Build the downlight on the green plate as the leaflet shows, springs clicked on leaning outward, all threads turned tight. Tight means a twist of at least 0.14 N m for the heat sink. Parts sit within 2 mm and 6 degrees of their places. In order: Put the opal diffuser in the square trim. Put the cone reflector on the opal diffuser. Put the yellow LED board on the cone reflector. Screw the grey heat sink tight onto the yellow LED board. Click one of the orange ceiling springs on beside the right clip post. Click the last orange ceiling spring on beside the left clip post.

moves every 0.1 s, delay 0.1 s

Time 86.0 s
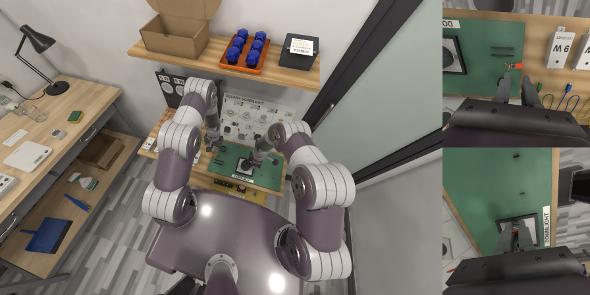C560 R542721340500600500468500405015e544600309 L485711366500600501410499543025e478589341

R500502499
R500504499
R501504499 L500499499
R501504499
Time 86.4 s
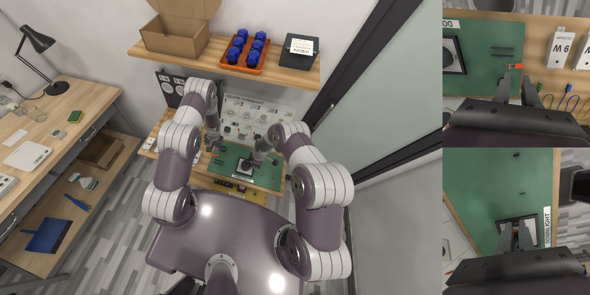C560 R542722340500600500468500405015e544601309 L485711366500600501410499543025e478589341

R500505499
R500505499
R500503499500500500500
R500500499
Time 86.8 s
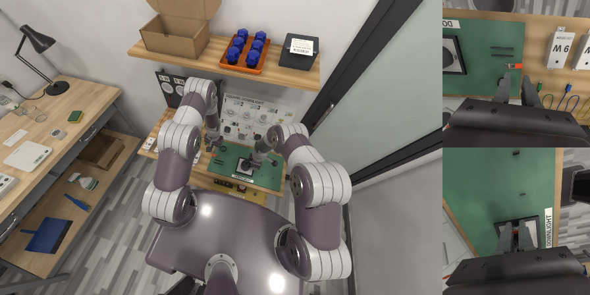C560 R542725340500600499468499405015e544603310 L485711366500600501410499543025e478589341

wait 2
R500500499
R500502499
R500504499
R500505499
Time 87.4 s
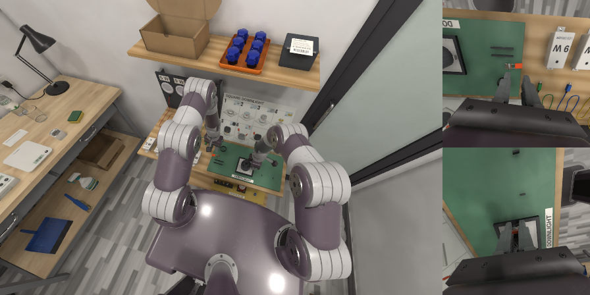C560 R542725340500600499468499405015e544604310 L485711366500600501410499543025e478589341

R501507499
R501509499
R500510499
R500500500500500500500
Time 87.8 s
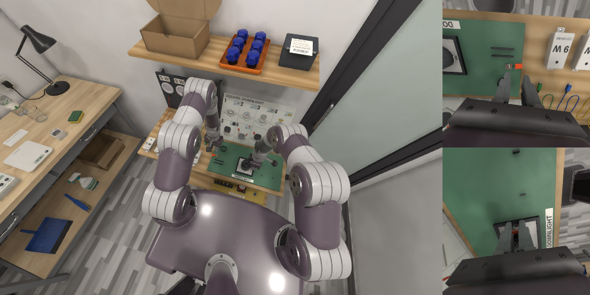C560 R543726341499600500468499405015e545605311 L485711367500600501410499543025e478589342

hold
hold
hold
hold
